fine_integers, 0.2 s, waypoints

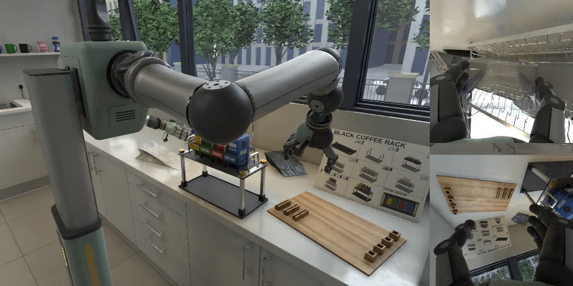R 436 -503 342, 38 33 -87, -25 94 24, 98, tips 0 -59 145, 23 57 147, 0 57 147, -23 57 147. L 644 473 139, 81 -42 -40, 46 89 1, 121, tips 0 72 145, 23 -64 147, 0 -68 147, -23 -89 140. Base. Camera -227 -902 661, 58 74 -34, 78 -63 -2
43553,-50305,34183,-2764,26712,4096,9780,0,-5887,14462,2303,5685,14662,0,5663,14653,-2303,5677,14658,64412,47299,13903,4804,19361,-3015,12134,0,7152,14510,2303,-6371,14723,0,-6751,14722,-2303,-8940,13968,0,0,0

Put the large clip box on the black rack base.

43562,-50315,34184,-2762,26715,4094,9839,0,-5996,14453,2303,5719,14658,0,5698,14649,-2303,5663,14647,61481,47891,14493,4812,19295,-3052,10637,0,3273,14907,2303,-3857,14977,0,-4135,15028,-2303,-8911,13962,-8,-12,0
